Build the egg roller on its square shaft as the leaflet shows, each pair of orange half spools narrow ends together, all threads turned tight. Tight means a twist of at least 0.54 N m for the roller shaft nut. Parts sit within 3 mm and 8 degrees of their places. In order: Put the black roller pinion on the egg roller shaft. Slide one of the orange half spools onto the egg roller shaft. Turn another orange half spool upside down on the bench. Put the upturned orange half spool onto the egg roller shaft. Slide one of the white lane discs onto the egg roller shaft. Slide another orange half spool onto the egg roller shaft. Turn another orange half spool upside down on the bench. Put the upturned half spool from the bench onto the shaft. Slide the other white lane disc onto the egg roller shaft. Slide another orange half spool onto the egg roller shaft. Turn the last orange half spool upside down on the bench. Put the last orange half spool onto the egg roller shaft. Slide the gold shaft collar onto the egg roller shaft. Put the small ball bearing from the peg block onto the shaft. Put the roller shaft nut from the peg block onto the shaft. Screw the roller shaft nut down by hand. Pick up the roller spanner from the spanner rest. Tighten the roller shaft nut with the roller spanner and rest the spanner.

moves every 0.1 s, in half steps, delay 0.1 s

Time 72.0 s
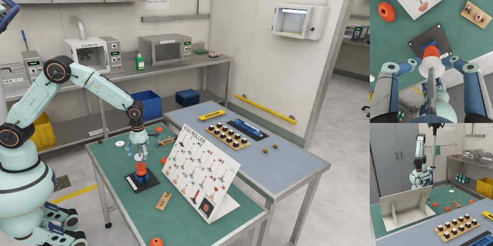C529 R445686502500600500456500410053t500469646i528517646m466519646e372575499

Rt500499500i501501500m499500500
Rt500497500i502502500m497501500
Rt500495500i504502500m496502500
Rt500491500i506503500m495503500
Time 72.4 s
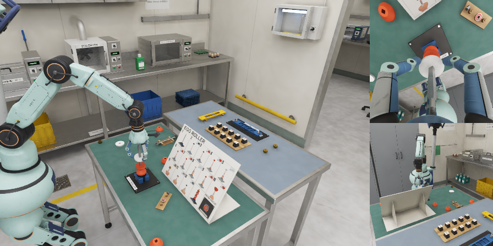C529 R445686502500600500456500410059t500465647i530519646m464521647e372575499

Rt500493500m499501500
Ri504501500m502499500
hold
R500498500
R500496500
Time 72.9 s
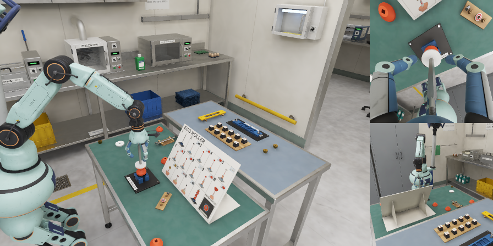C529 R445686502500600500456500410067t500459647i535520646m463521647e372575499

R500486500
R500474500
R500452500
R500430500
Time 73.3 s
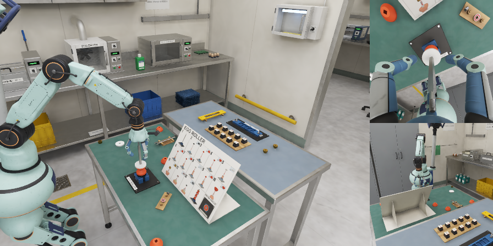C529 R445682502500600500456500410067t500459647i536520646m464521647e369573499

R498408499
R497398503499500497500
R483418519499496482500t500504499i495497499m505497499
R467446538501490463500t500503500i498499500m503499500
